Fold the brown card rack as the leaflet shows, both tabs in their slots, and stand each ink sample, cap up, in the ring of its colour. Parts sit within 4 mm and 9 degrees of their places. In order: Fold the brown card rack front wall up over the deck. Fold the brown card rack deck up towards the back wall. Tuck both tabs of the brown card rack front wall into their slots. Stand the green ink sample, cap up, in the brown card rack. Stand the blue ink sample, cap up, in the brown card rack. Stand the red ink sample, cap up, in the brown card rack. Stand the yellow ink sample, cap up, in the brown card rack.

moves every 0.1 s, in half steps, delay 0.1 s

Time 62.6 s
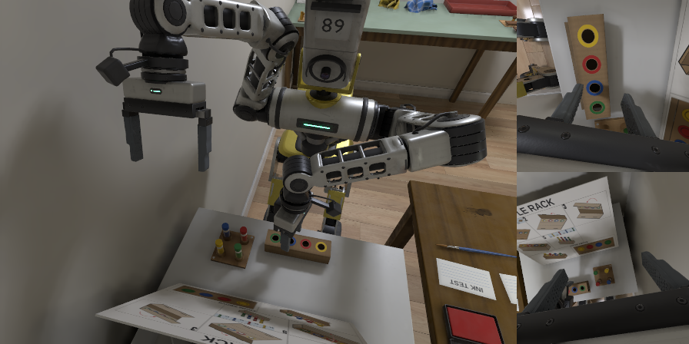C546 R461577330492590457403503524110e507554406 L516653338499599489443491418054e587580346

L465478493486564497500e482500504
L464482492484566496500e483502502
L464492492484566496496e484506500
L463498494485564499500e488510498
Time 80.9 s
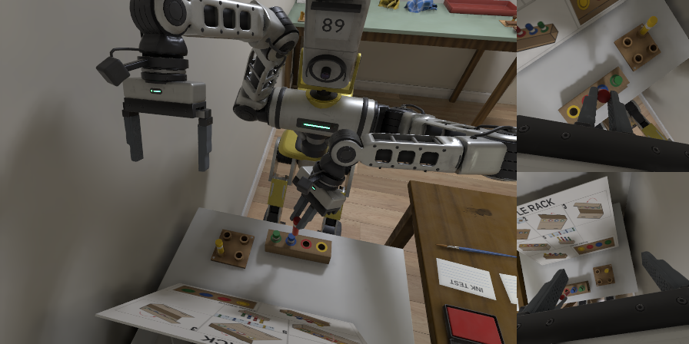C546 R462577330492590457403503524110e507554406 L522639340462590479452500588017e614588343

L514546499
L502530501
hold
hold
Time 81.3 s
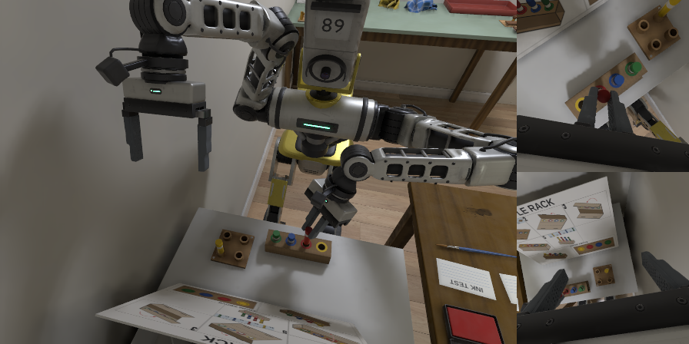C546 R461577330492590457403503524110e507554406 L528648339463590480452500588017e620593342

hold
L499502497
L499504497
L499512497
L500516500
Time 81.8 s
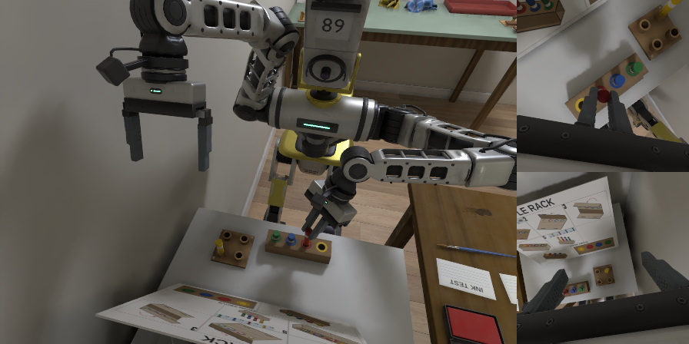C546 R462577330492590457403503524110e507554406 L528648339463590480452500588017e620593342

hold
L500504500
hold
hold
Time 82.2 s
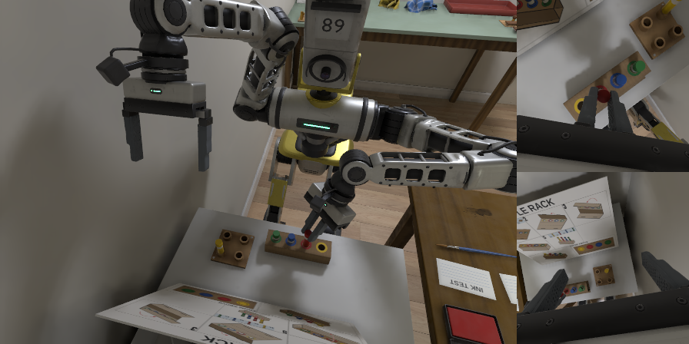C546 R462577330492590457403503524110e507554406 L528650339463590480452500588017e619594342

L500518500
L500534500
L500534500
L500522500
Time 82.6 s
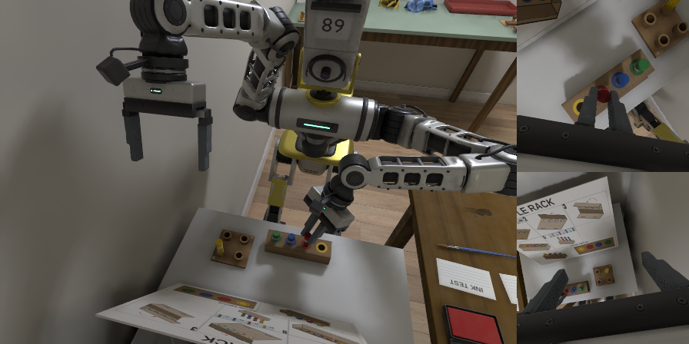C546 R462577330492590457403503524110e507554406 L528654339463590480452500588017e619596341

L502512501
L500506500500500500514
L500504500
hold
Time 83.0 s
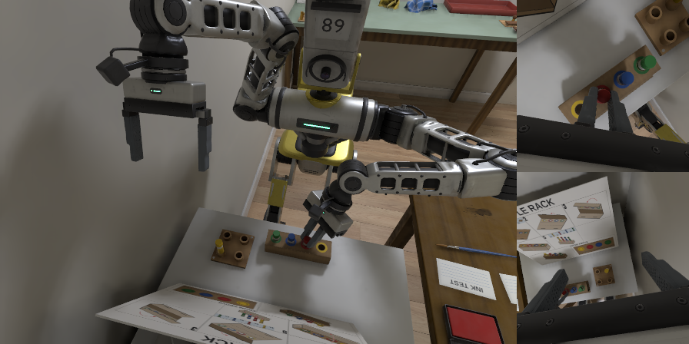C546 R462577330492590457403503524110e507554406 L528658339463590480452500588022e619597341

hold
L500494500
L498470499e501480507
L491448500e495470509
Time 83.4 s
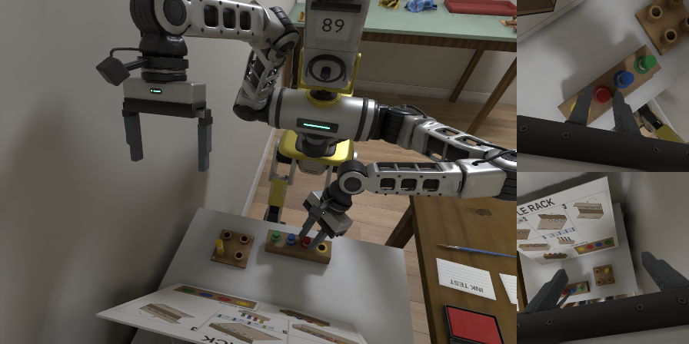C546 R462577330492590457403503524110e507554406 L528658339463590480452500588031e619597341

L464450499500500500503e465470502
L433466498501500498504
L413486496
L407498495
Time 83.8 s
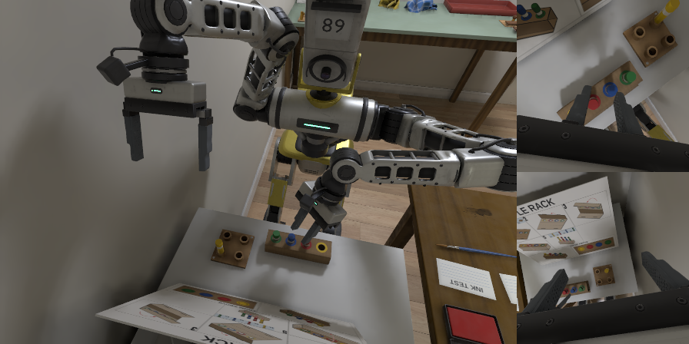C546 R462577330492590457403503524110e507555406 L520648338463591480452500588035e611591341

L407502495
L406504497499500502504
L406504497
L404504496
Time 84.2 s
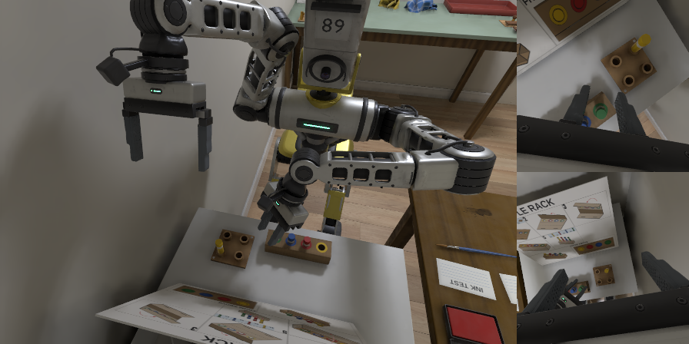C546 R462577330492590457403503525110e507555406 L499648338463591480452500588039e590592340

L404504496
L409502496498500499503
L427502497
L447502497
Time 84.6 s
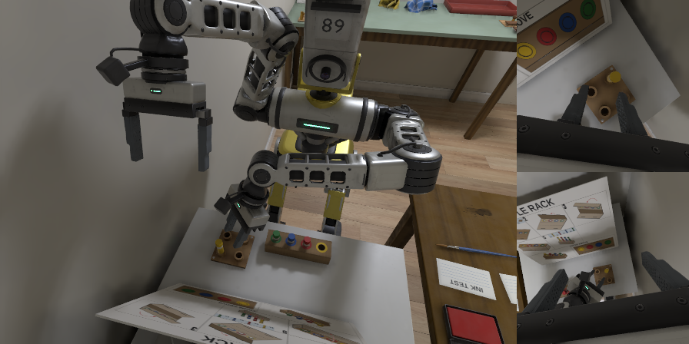C546 R462577330492590457403503525110e507555406 L478649337464591480452500588042e570595343

L472502496
hold
hold
hold
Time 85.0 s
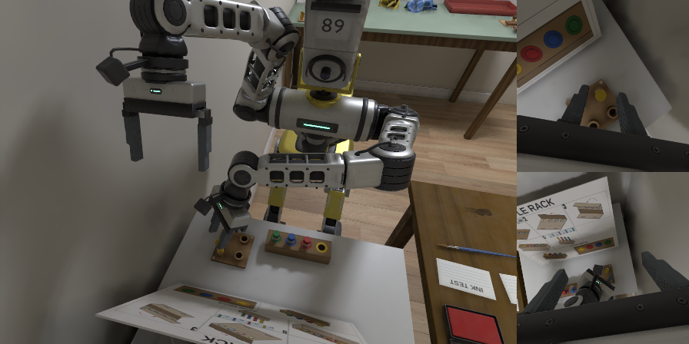C546 R462577330492590457403503524110e507555406 L471649337464591480452501588042e563597346

hold
L502518501e503500499
L502534501501500503500
L502534501
